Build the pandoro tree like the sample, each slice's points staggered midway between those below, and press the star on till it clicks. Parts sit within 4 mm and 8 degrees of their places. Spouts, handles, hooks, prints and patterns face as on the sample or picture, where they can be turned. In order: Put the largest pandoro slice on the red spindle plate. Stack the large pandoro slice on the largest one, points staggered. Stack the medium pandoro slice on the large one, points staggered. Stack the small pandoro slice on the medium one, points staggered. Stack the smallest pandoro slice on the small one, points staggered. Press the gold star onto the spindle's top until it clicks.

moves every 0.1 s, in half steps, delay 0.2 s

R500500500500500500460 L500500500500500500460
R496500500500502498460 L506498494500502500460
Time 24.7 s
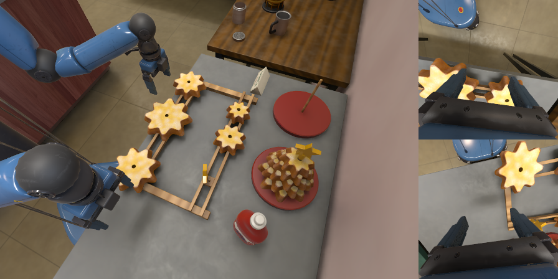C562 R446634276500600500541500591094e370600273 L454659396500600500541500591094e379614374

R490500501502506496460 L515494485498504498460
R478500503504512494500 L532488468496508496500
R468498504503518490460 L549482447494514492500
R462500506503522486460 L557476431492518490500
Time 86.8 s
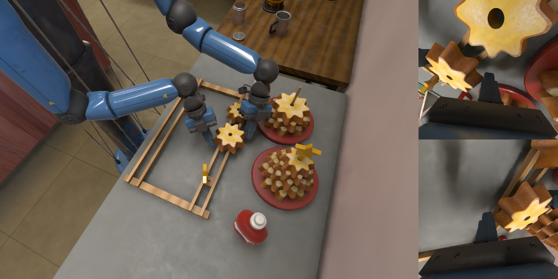C562 R504669335532587462594473519000e407619339 L536668342485587452594527519000e480604415

R508464502 L492468498
R508478502 L492482498
hold
hold
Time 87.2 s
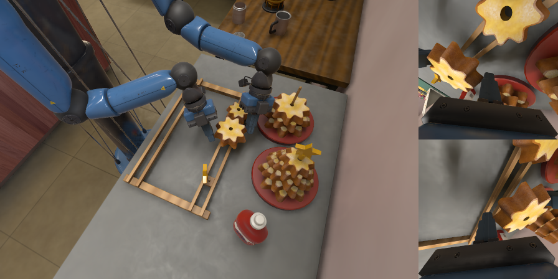C562 R504661335532587462595473519000e408619339 L536661342485587452594527520000e479605415

hold
hold
R514486503500496498500 L502490504500498502500
R526476507500492498500 L515478511500494502500
R543460512500488498500 L531462520500490502500
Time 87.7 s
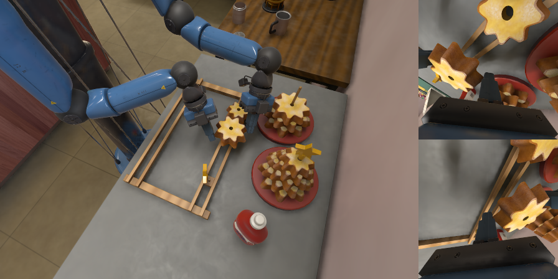C562 R505660336533587462594473520000e409619339 L536660342485587452594527520000e479605415

R557446515500484498500 L544450530500486502500
R567440519500482498500 L552444535500482502500
R569440521500480500500 L554444537500480502500
R573440520502478500500 L556444539500480500500
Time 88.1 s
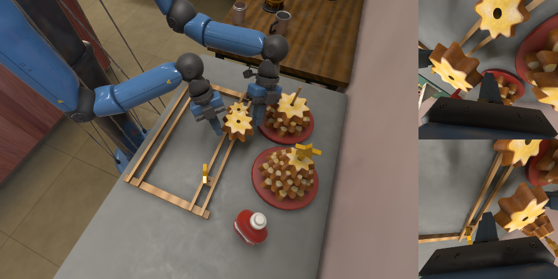C562 R516650338537586466592473530000e419619342 L546650348490587451591528531000e483604417

R575442520502478498500 L558446539500480500500
R577446522500478498500 L560450539498480502500
R579450524500478498500 L560452541498478502500
R581456524500476498500 L562458541500478502500
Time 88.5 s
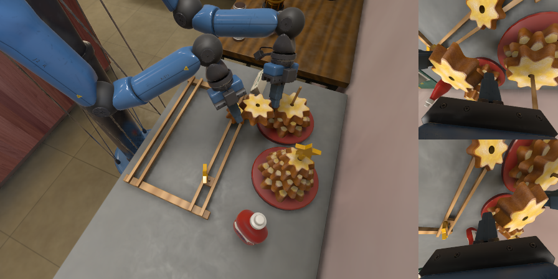C562 R530640342541587471587473542000e434616345 L558639356498587450586527543000e489601420

R583460526502474498500 L564462543500478502500
R587468526502474498500 L566472543500476500500
R588478528500476498500 L566480543500476500500
R581490526500478498500 L560492539500478502500
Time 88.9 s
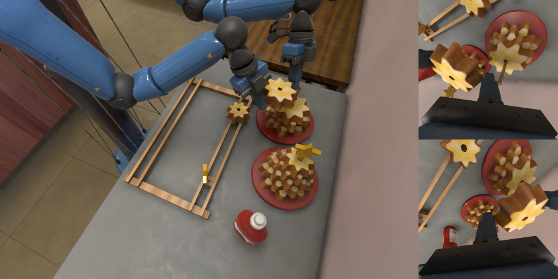C562 R550631348546587480576473559000e450609347 L574630367507586450576528559000e496596423

R571500522500480498500 L552504533500480500500
R549504518502484498500 L533510522500486500500
R527504513502490498500 L519508511500492500500
R512504507 L506502504
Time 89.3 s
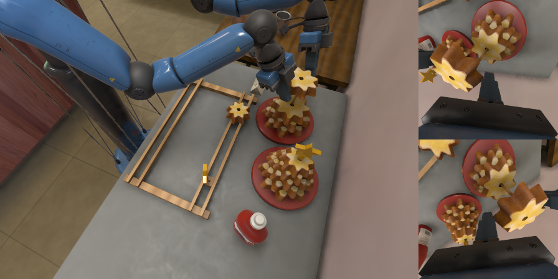C562 R563630352548587486568473568000e460603348 L585630374514586452567528569000e501592425

R506500504 L500500500
hold
hold
hold
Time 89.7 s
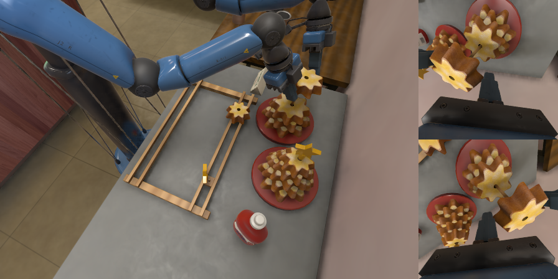C562 R566631353548587488566473570000e462602348 L587631376515586452565527570000e502592425

R500508504 L496510498
R498516506 L494518500
R498520506 L494522500
R500522504 L496524498
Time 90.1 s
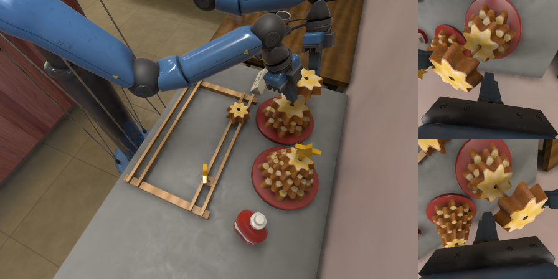C562 R566634353548587488566473570000e461603348 L587633376515586452565527570000e502592425

R500524504 L496526496
R502526502 L496528496
R502540502 L498542496
R500554504 L496556496
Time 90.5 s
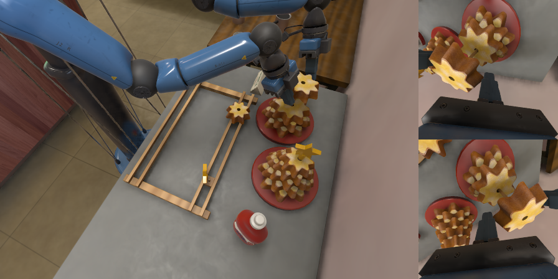C562 R566639353548587488566473570000e460603348 L587638376515586452565527571000e501593426

R500558504 L496558496
R502552504 L496552496
R502534502 L496536498
R500518502 L496520498
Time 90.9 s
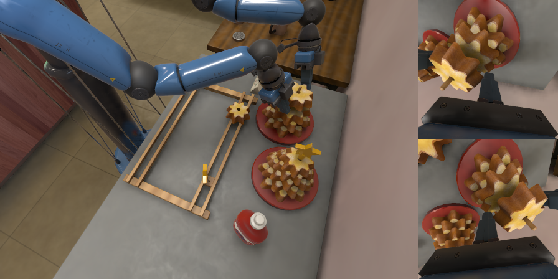C562 R566651353548587488566473570000e458604348 L587650376515586452565527570000e501593426

R498508500 L500510500
R494504496 L504504502
R494502494 L504502506
R494504492 L504502508
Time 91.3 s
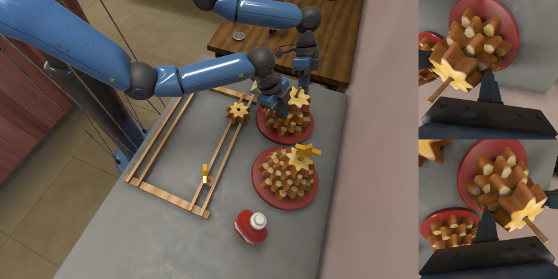C562 R565654353549586488566472570000e458605347 L587654376515586452566528570000e502592425

R494506494 L506506508
R494510494 L506510508
R492506492 L506506508
R490498491 L508496510
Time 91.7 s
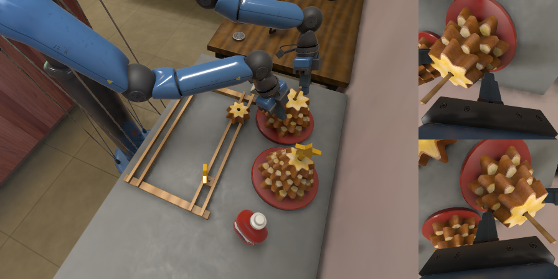C562 R564655351549586488566472570000e456606347 L589655378515586452566528570000e504590426

R490484493 L506484508
R490474495500498502500 L496474506500500502500
R472464497502492504500 L470466508502500506500
R450464501506486508500 L440466509504498510500
